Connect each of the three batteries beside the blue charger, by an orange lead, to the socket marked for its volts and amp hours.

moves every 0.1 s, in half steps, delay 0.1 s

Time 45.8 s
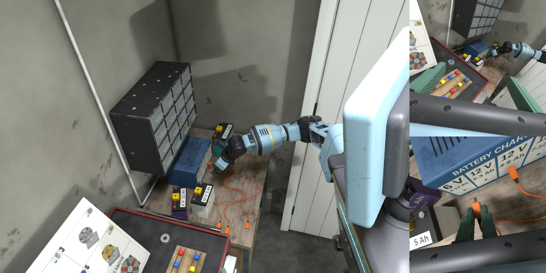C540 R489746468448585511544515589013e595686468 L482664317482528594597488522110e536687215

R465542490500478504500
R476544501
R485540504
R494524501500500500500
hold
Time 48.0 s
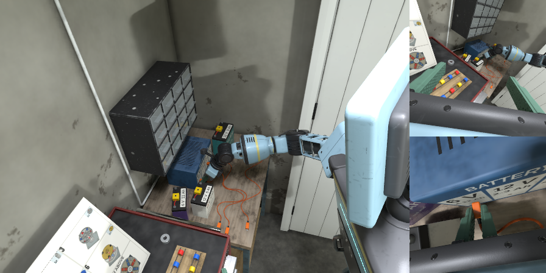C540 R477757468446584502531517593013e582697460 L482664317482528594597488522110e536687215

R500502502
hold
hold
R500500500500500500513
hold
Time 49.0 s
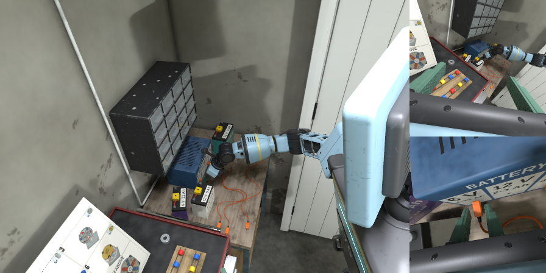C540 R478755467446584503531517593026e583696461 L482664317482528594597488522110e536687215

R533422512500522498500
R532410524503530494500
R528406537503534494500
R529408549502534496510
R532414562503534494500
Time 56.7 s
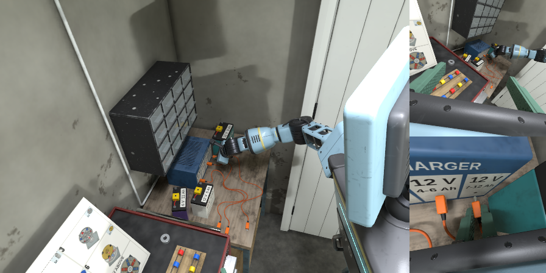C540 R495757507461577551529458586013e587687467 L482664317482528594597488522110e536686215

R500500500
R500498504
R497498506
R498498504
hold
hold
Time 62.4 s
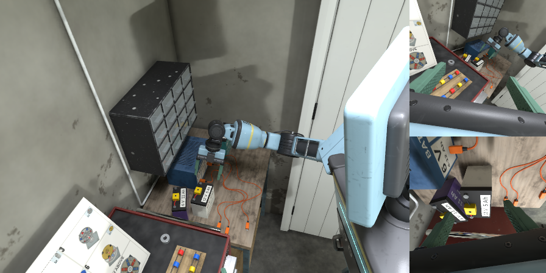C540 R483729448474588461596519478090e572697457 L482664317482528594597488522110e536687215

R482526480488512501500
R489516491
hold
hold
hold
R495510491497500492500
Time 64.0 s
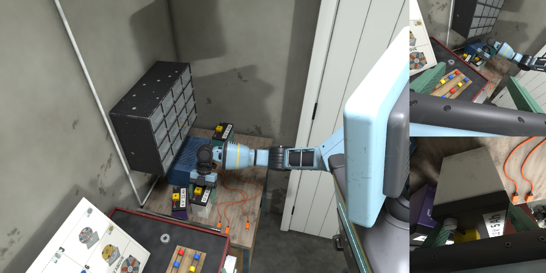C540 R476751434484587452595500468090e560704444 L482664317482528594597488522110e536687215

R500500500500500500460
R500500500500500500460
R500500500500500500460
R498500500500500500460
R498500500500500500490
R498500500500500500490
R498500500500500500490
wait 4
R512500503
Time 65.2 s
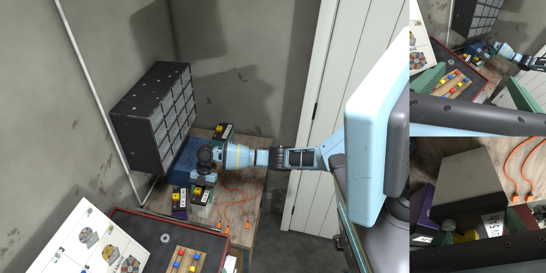C540 R476751434484587452595500468070e560704444 L482664317482528594597488522110e536687215

R525502507
R535502512500502500500
R536502516
R534502520500502500500
R530502521
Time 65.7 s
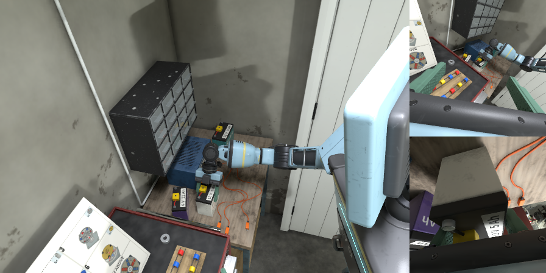C540 R483751436484587453594500467070e566705447 L482664317482528594597488522110e536687215

R528502523500502500500
R525502525
R525502529
R525502531500502500500
R521502532
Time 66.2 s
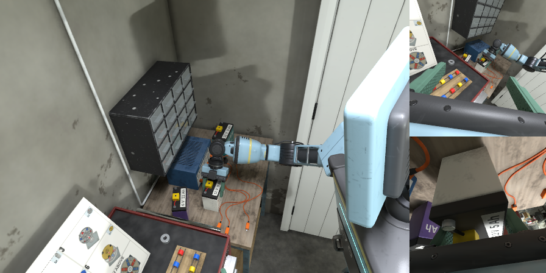C540 R489751442483586453594500466070e573705451 L482664317482528594597488522110e536687215

R519502532500502500500
R514502534
R512502536500502500500
R508502537
R505502533500502500500
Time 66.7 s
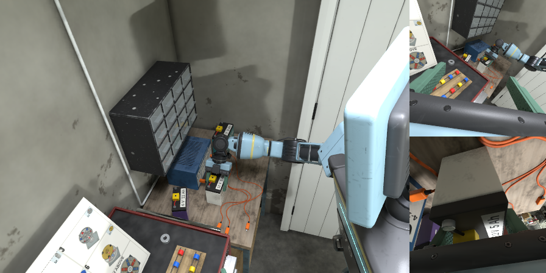C540 R493751450482586453593500464070e576703453 L482664317482528594597488522110e536687215

R502502520
hold
R501502506
hold
R501502506500500500518
hold
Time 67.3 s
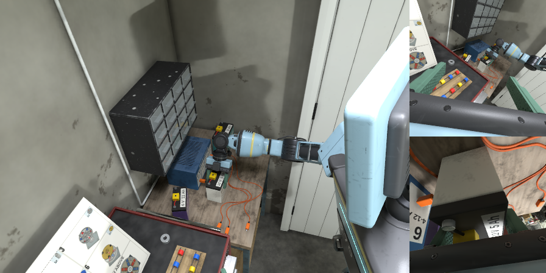C540 R493751453482586453593500464070e576702454 L482664317482528594597488522110e536687215

hold
R500500500500500500500
R500496500
R505478511
R510456523
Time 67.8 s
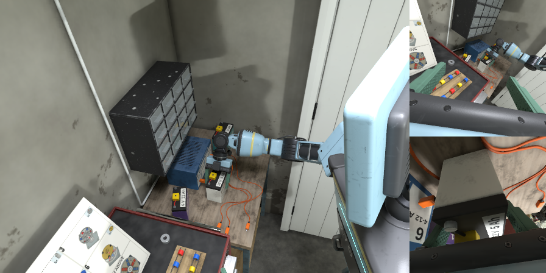C540 R493750454482587453593500463088e576702454 L482664317482528594597488522110e536687215

R511434529
R512422519498500502500
R512432481496502502500
R515454435494502501460
R518484409494502501460
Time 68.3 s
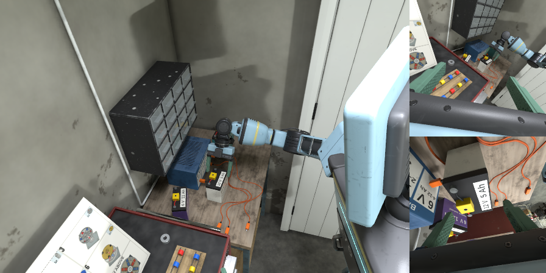C540 R496733455480586452593500462088e580697459 L482664317482528594597488522110e536687215

R521508402496502502460
R523526400494500501462
R522534406494500501500
R522546410494502503500
R519554416494502503500e528546461
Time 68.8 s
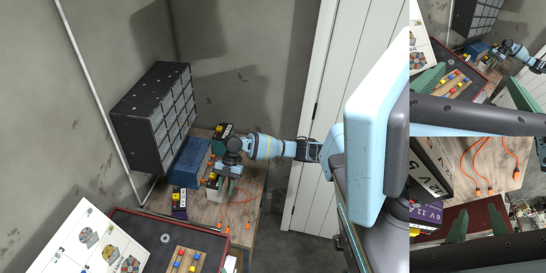C540 R502738428478583448592500461036e589705455 L482664317482528594597488522110e536687215

R512566425494502501500
R503570438494502501500
R497562455
R495546471
R497524488
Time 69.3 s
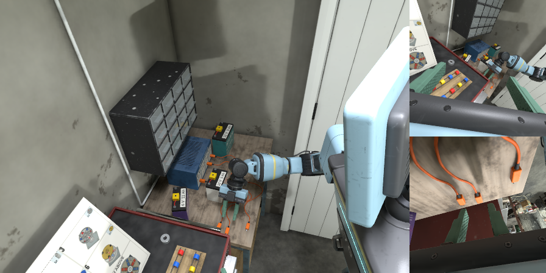C540 R504755411476580445592500460036e594716445 L482664317482528594597488522110e536687215

hold
R500500500
hold
R498502498
R497510494
R495518487
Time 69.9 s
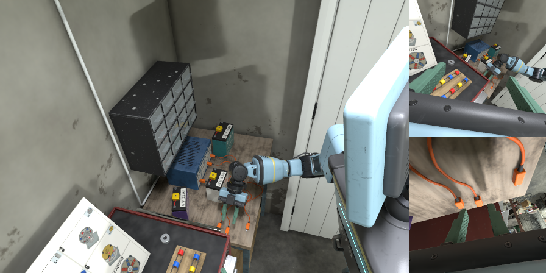C540 R504758410476580445592500460036e594717443 L482664317482528594597488522110e536687215

R494522483
R494522483
R494522483
R496520483
R497516490
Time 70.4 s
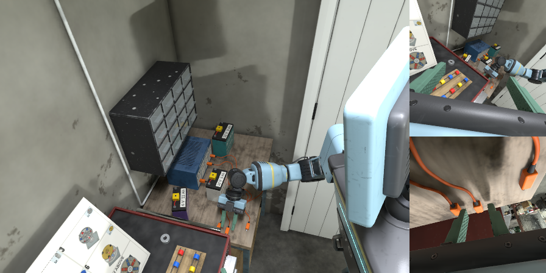C540 R502763405476580445592500460036e592719440 L482664317482528594597488522110e536687215

R498512498
R498510500
R498508498
R500506498
hold
hold
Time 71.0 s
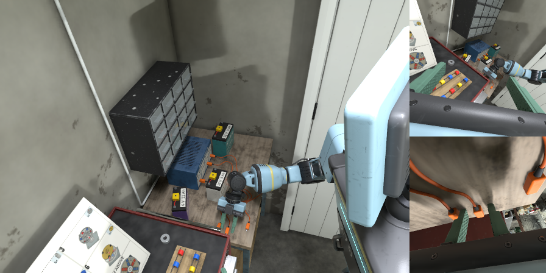C540 R502766404476580445592500460036e592720439 L482664317482528594597488522110e536687215

R500502498
R498500496
hold
R498502496
hold
R500502498498500500464
hold
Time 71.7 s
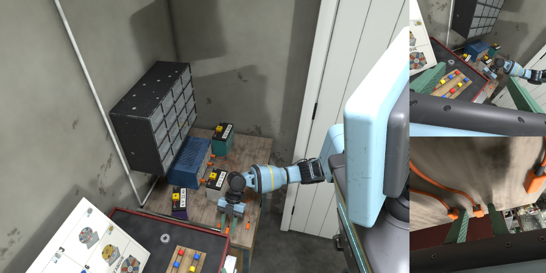C540 R501766404476580445592500460036e592720439 L482664317482528594597488522110e536687215

hold
hold
hold
hold
R500490500502498500500
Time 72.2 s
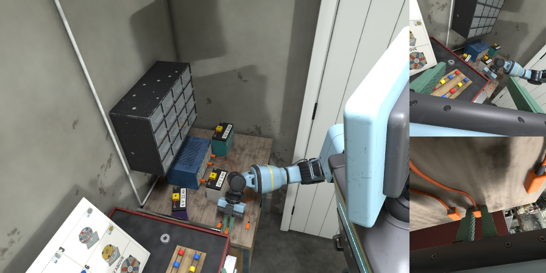C540 R501766404476580445592500460013e592720439 L482664317482528594597488522110e536687215

R502466502
R501448506510494503500
R501446510519488506500
R499448512527482507500e482480522
R498448514529480507500
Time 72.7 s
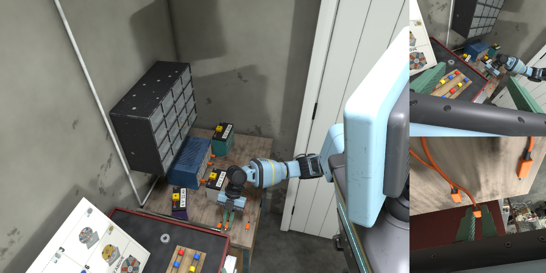C540 R502755405477585452594507467013e591717443 L482664317482528594597488522110e536687215

R497446514529480507500
R495448513529480507500
R493448513529482507500
R491448513529482507500
R487448513529480507500
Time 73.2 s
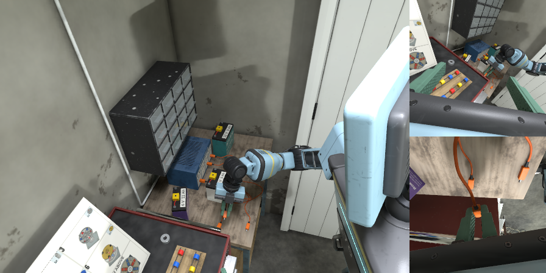C540 R500740409477594474597520488013e583710449 L482664317482528594597488522110e536687215

R484448514529480509500
R480450514529480509500
R476452514529480507500
R470454513529482507500
R464458512529482507500
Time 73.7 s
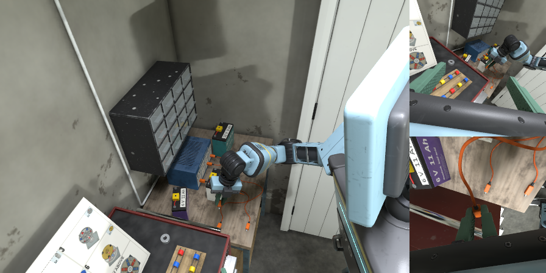C540 R495726413473596496595528514013e572702452 L482664317482528594597488522110e536687215

R458462514529480509500
R452468513529480509500e457484487
R448474513529482509500
R445482510531482509500
R443490510531480509500
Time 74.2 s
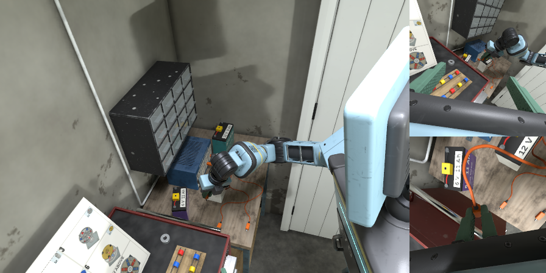C540 R482717417464592517588527539013e560697450 L482664317482528594597488522110e536687215

R443496510529480509500
R443502510529482509500
R443506508529482509500
R443510508529480509500
R445514508529480509500
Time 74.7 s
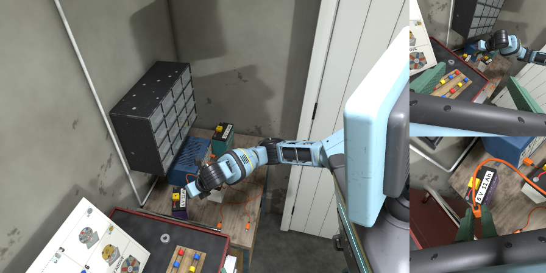C540 R466717419452581535577519561013e551693446 L482664317482528594597488522110e536687215

R447518508529480509500
R447520510529480509500
R449522511529480509500
R453524509529482509500
R457526509521486506500
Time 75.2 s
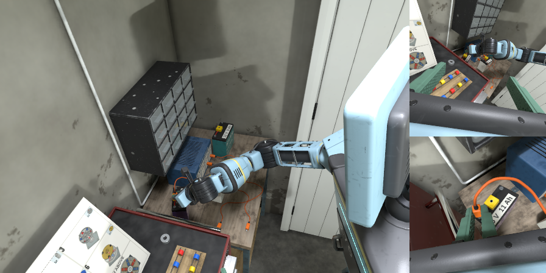C540 R451722422439565545563504578013e547692443 L482664317482528594597488522110e536687215

R461528510510492503500
R471522507
R488510503
hold
hold
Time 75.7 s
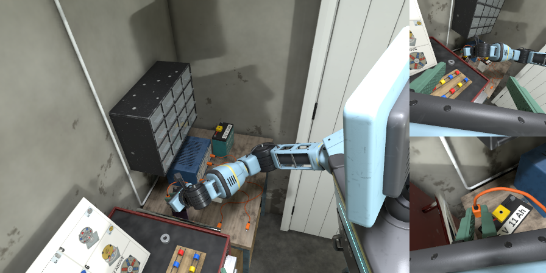C540 R444727424435560547558500581013e545693439 L482664317482528594597488522110e536687215

hold
hold
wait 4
R508500515
R515502530
R518502536
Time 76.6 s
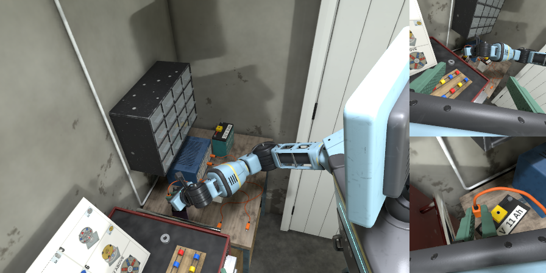C540 R445727426435560547559500581013e545693440 L482664317482528594597488522110e536687215

R518502536
R516504534
R515504528
R508502517
hold
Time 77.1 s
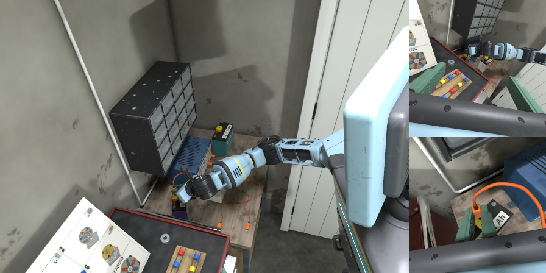C540 R449728435435560547559500581013e552692447 L482664317482528594597488522110e536687215

R500500500502500500500
hold
hold
R500504496
R501508492
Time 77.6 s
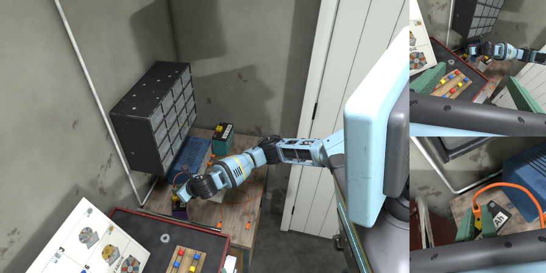C540 R449728435435560547558499581013e552692447 L482664317482528594597488522110e536687215

R501510492
R500510496
R498512498
R496514500
R496514502
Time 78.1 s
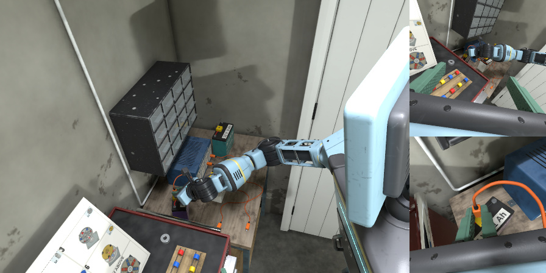C540 R449731434435560547558499581013e552693446 L482664317482528594597488522110e536687215

R496512500
R498516500
R498520500
R498526500
R498528500
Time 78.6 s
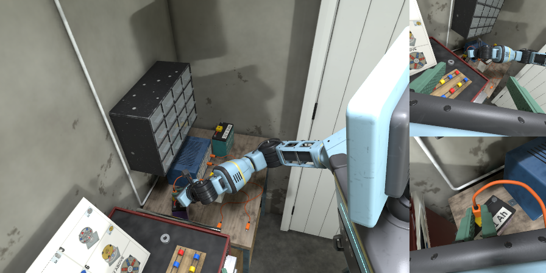C540 R449733434435559548559499581013e551694445 L482664317482528594597488522110e536687215

R498526500
R498520500
hold
hold
R498512502
R498504502
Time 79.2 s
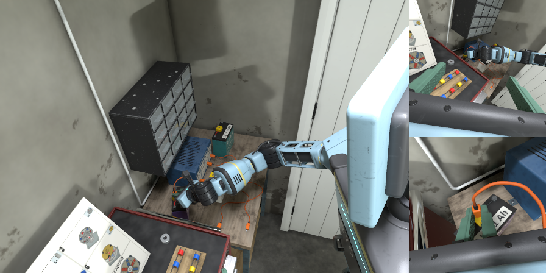C540 R449735434435558548559499581013e552695445 L482664317482528594597488522110e536687215

R498502502
R498500502
R498498502
hold
hold
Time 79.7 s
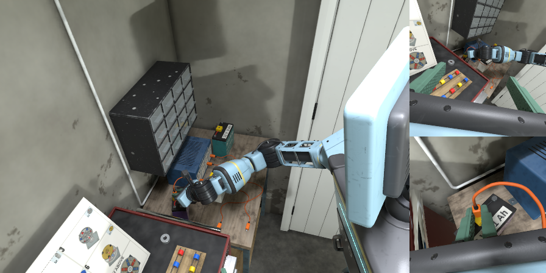C540 R449735434435560547558499581013e551695445 L482664317482528594597488522110e536687215

R498498502500500502513
hold
hold
hold
R509494493
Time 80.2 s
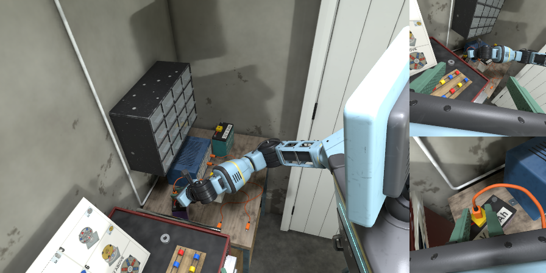C540 R449734434435560547558500581026e552694445 L482664317482528594597488522110e536686215

R524480482
R532476479494504497500
R532484483485512494500
R531498489477520493500
R531510489473522493500
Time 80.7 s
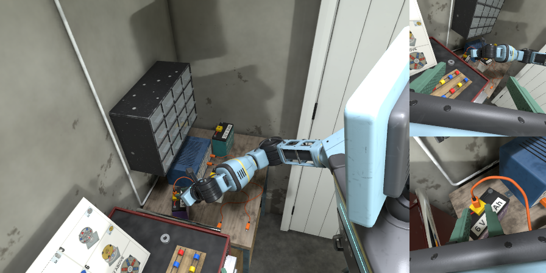C540 R456730430439565546563505577026e553694447 L482664317482528594597488522110e536687215

R533518490473522491510
R533518492473522491500
R531518491473522493500
R531520491475524493500
R531520491475522491500
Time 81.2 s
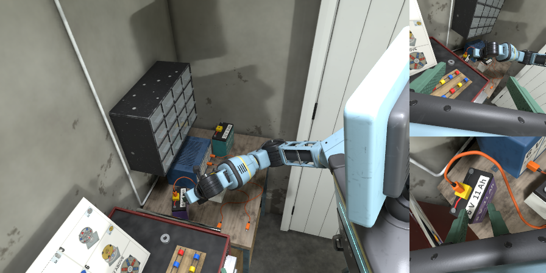C540 R465735428453580538579518559036e555696447 L482664317482528594597488522110e536687215

R531520491473522491500
R531520491473522493500
R531520491473522493500
R529520491473522493500
R529520489473522493500
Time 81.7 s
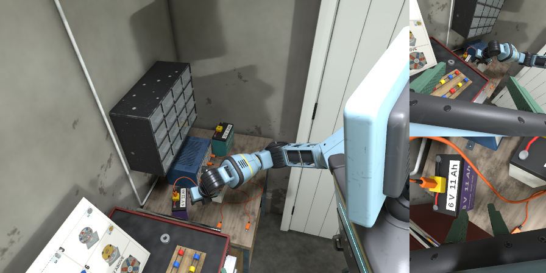C540 R473740425466591525591524535036e559699447 L482664317482528594597488522110e536687215

R529518489473522491500
R529518491475522491500
R529520489475522493500
R529518489473522493500
R529518489473522493500
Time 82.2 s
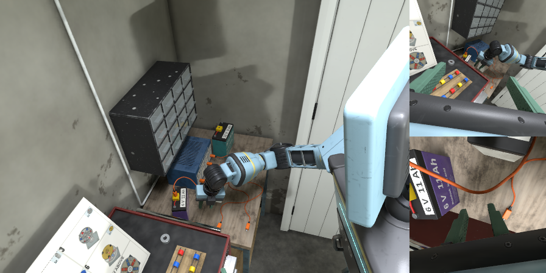C540 R481745422476597507597523508036e564703448 L482664317482528594597488522110e536687215

R529518489473522493500
R528518487473522493500
R526518487473522493500
R526518487473522491500
R526518487473522491500
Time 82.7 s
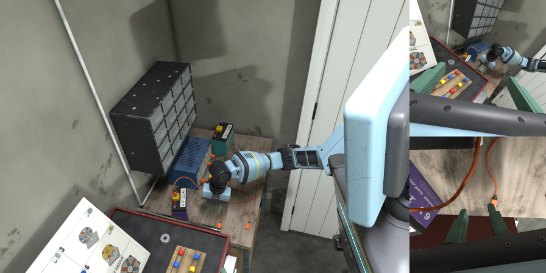C540 R489750418482597485597515482036e572706448 L482664317482528594597488522110e536687215

R524520486473522493500
R524522486475522493500
R517518490479518494500
R509516491482514496500
R503512494488510497500
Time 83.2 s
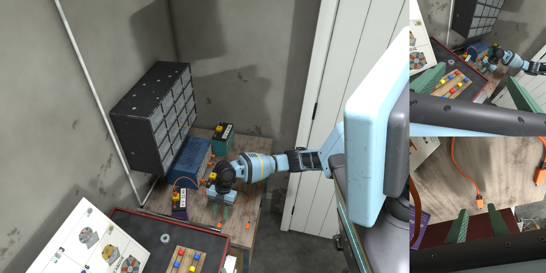C540 R495755415483593466592502461036e579710447 L482664317482528594597488522110e536687215

hold
hold
hold
R497518492
R494534483
R492538483
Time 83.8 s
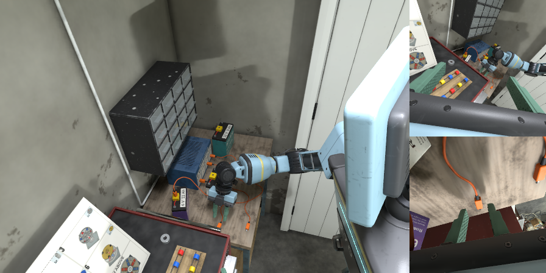C540 R495758414483592463591500458036e580712446 L482664317482528594597488522110e536687215

R493530487
R497522492
R498514496
R500510498
R500508500
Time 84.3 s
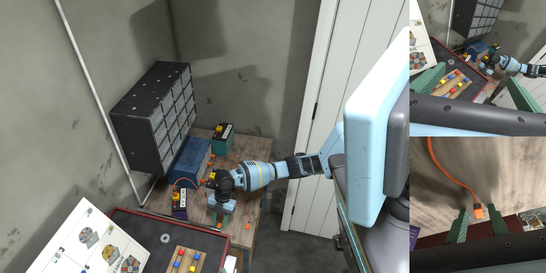C540 R493765411484592464591500458036e579714443 L482664317482528594597488522110e536687215

hold
R500504500
R500504500498500500500
hold
hold
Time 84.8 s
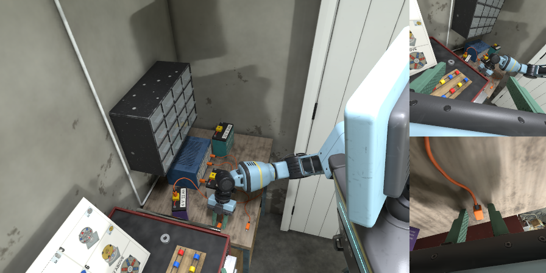C540 R493766411483591463591500458036e579715442 L482664317482528594597488522110e536687215

R498502498
R498500498
R498502496
hold
R498504496500500500500
R500504498500500500464
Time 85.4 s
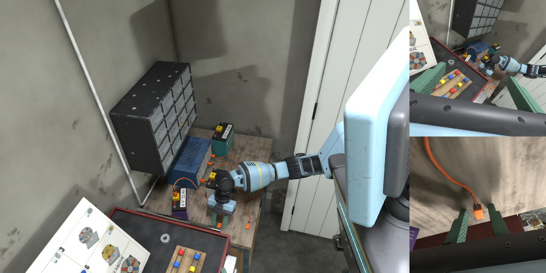C540 R493766410483591463591500458036e579715442 L482664317482528594597488522110e536687215

hold
hold
hold
R498500500
R500488500504498500500
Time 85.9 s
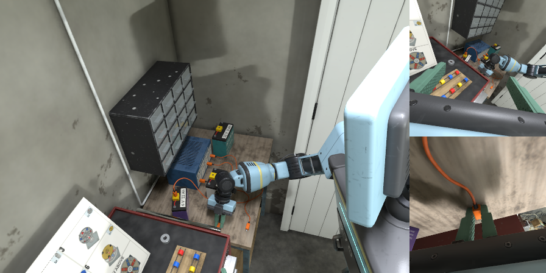C540 R493766410483591463591500458013e579715442 L482664317482528594597488522110e536687215

R500472502510494501500
R499466510520488504500
R500470516528484505500
R500472518529482507500
R498472520529482507500
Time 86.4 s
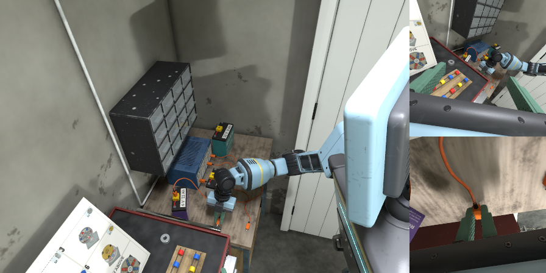C540 R493759413483596477594509468013e577712445 L482664317482528594597488522110e536687215

R497472524530482505500
R497474524532480505500
R497474524532480505500
R497474524530482505500
R495474524529482507500
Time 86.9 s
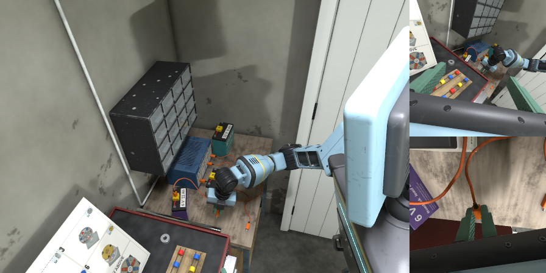C540 R492751419479598502597521490013e574707449 L482664317482528594597488522110e536687215

R495474524531482507500
R497472526531482507500
R497472526530482505500
R495472526530482505500
R495472526531482507500
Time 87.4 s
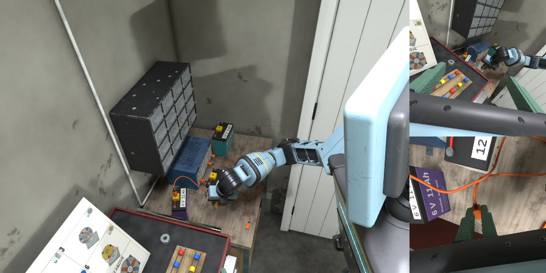C540 R491744426470592525595526515013e572702453 L482664317482528594597488522110e536687215

R495472524531482507500
R497474526532482505500
R497474526530480505500
R495472526529480507500
R495472524529482507500
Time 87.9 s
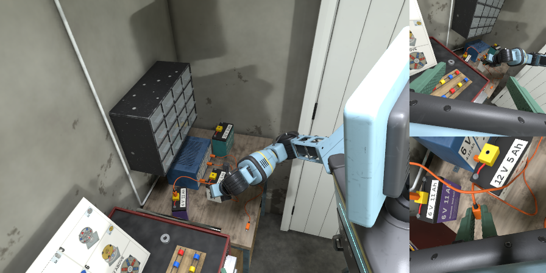C540 R490736433458580544589524540013e573697457 L482664317482528594597488522110e536687215

R497472524531482507500
R497472526531482507500
R497472526531482507500
R497474526530482505500
R497476526530482505500
